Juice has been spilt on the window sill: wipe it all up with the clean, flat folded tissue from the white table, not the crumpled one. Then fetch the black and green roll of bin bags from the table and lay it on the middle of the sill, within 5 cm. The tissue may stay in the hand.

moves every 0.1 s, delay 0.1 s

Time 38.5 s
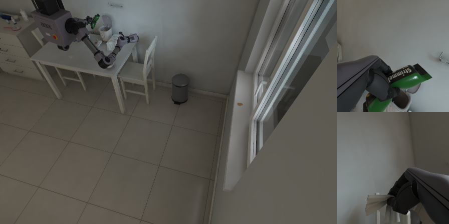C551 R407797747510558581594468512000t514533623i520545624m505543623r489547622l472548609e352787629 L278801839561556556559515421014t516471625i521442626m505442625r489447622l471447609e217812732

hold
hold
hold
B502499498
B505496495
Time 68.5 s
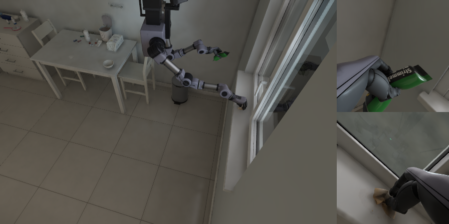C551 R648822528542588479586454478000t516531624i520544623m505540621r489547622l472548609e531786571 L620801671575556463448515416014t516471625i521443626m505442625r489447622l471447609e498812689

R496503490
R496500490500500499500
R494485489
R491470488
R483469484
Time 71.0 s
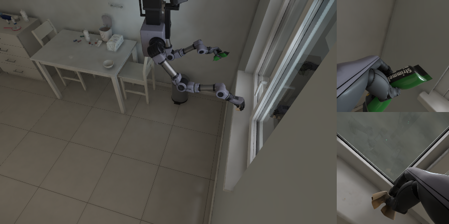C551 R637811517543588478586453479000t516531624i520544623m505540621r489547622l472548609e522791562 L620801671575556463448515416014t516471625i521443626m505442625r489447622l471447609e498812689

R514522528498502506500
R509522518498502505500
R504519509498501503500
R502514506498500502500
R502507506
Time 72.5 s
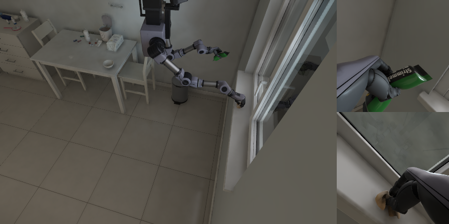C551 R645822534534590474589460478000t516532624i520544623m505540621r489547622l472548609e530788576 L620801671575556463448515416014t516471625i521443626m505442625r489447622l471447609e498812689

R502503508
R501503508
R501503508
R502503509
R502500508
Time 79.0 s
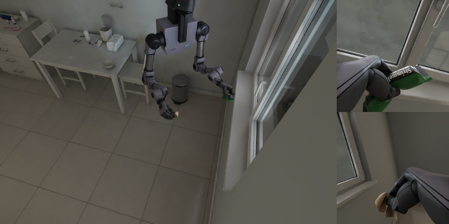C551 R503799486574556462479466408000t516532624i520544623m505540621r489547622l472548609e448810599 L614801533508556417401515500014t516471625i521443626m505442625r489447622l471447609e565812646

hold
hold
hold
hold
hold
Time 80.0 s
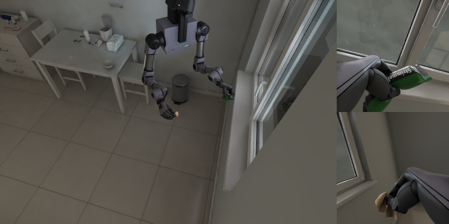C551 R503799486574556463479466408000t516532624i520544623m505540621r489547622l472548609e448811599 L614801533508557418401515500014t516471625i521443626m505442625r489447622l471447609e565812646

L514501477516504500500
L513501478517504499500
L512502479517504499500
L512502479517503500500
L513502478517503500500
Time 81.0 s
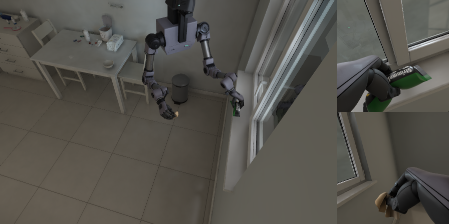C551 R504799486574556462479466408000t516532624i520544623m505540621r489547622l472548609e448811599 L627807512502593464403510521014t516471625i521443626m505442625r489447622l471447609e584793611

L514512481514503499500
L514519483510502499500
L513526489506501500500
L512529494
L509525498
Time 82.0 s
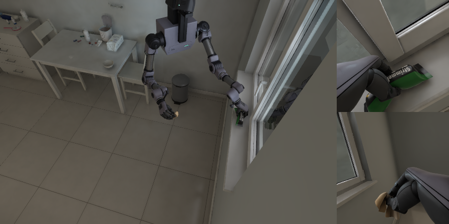C551 R504799486574556463479466408000t516532624i520544623m505540621r489547622l472548609e448811599 L636823503501599485404505527014t516471625i521443626m505442625r489447622l471447609e592776598

hold
hold
L500501499t499496500i500502500m500499501r500501500l500499500
Lt499505501i501492501m500490502r499490501l498490502
Lt499517500i502477500m500477501r498475501l495476502
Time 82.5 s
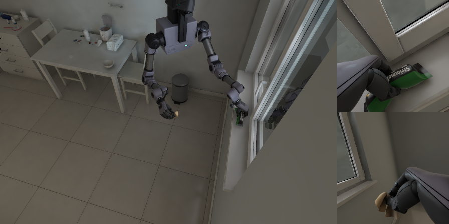C551 R503799486574556463479466408000t516532624i520544623m505540621r489547622l472548609e448811599 L636823503501599485404505527016t516472625i521442626m505441625r489446623l470446610e592776598

Lt499522499i503473499m500474500r497472500l495474501
Lt500519499i502478499m500482499r498480499l496480499
Lt500510499i501488499m500490499r499489499l497488498
Lr499492499l498492498
hold
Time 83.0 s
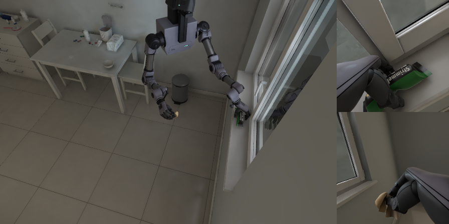C551 R504799486574556463479466408000t516532624i520544623m505540621r489547622l472548609e448811599 L636823503501599485404505527068t515495625i524412626m505413626r486415623l464415610e592776598

L499493500m500499500
L499473501
L498457502499500500500
L495455507497500500500
L492463513493499499500
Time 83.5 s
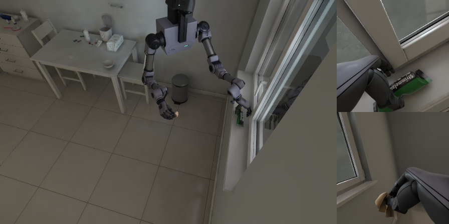C551 R504799486574556463479466408000t516532624i520544623m505540621r489547622l472548609e448810599 L636810503501599484404506527070t515496624i524411626m505411626r485411622l463411609e592776598

L489475520488498499500
L487483524485497499500
L486487526484497499500
L485488527483497499500
L485488527483497499500
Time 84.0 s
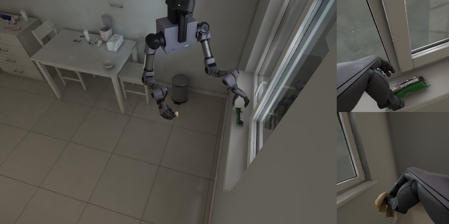C551 R503799486574556463479466408000t516532624i520544623m505540621r489547622l472548609e448810599 L629798514505591460403514520070t515496624i524411626m505411626r485411622l463411609e587791610

L485488528483497499500
L486488527483497499500
L486489527483497499500
L486489526483497499500
L485488526483497499500
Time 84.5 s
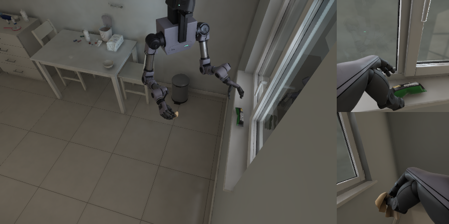C551 R504799486574556463479466408000t516532624i520544623m505540621r489547622l472548609e448810599 L622790528510574434403521509070t515496624i524411626m505411626r485411622l463411609e578805628

L485488526483497499500
L487490523485497499500
L493495513491498499500
hold
hold
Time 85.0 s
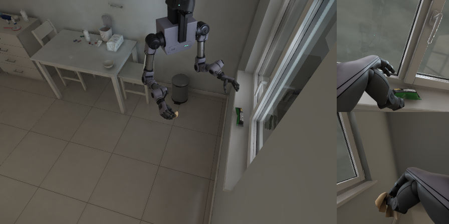C551 R503799486574556463479466408000t516532624i520544623m505540621r489547622l472548609e448810599 L616785538514556418403523499070t515496624i524411626m505411626r485411622l463411609e568811643

hold
hold
hold
L500500500
hold
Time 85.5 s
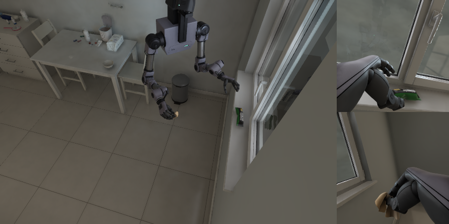C551 R504799486574556463479466408000t516532624i520544623m505540621r489547622l472548609e448811599 L616785538514556418403523499070t515496624i524411626m505411626r485411622l463411609e568811643

hold
hold
hold
hold
hold
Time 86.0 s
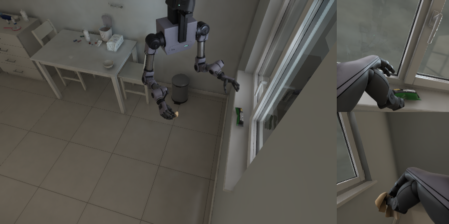C551 R504799486574556463479466408000t516532624i520544623m505540621r489547622l472548609e448811599 L616785538514556418403523499070t515496624i524411626m505411626r485411622l463411609e568811643

hold
hold
hold
hold
hold
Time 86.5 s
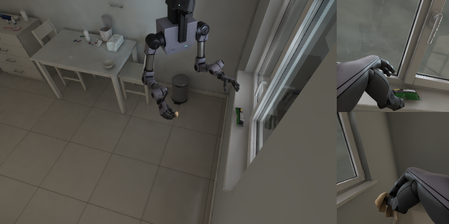C551 R504799486574556463479466408000t516532624i520544623m505540621r489547622l472548609e448811599 L616785538514556418403523499070t515496624i524411626m505411626r485411622l463411609e568811643

done
